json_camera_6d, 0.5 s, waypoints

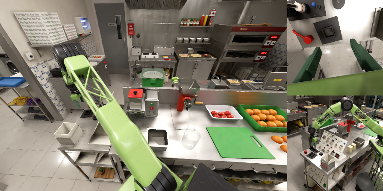R -613 85 1055, 0 80 59, 6 59 -80, 76. Camera 871, 0 -80 -60
{"arm": {"position": [-0.613, 0.085, 1.055], "rotation": [0.998, -0.039, 0.049, 0.063, 0.593, -0.802], "gripper": 0.076}}

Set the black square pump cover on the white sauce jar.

{"arm": {"position": [-0.609, 0.127, 1.123], "rotation": [0.998, -0.041, 0.053, 0.067, 0.598, -0.799], "gripper": 0.076}}
